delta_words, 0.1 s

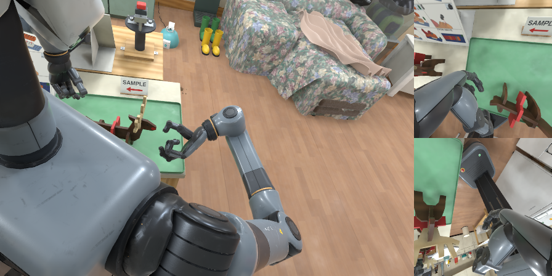R 10 626 471, -99 1 10, -7 72 -69, 26, tips 17 17 107, 27 76 109, 6 43 75, -13 40 67. L -261 665 615, 57 67 -47, 58 -73 -35, 26, tips 17 -17 108, 27 -76 109, 6 -43 75, -13 -40 67. Base. Camera 872, 19 77 61, 97 -24 0

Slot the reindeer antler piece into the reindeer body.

R right 2 up 1 near 4 tipaway 0 close 1t500500500i500500500m500500500r500500500 L away 1t500499500i500500500m500500500r500501499 B500500500
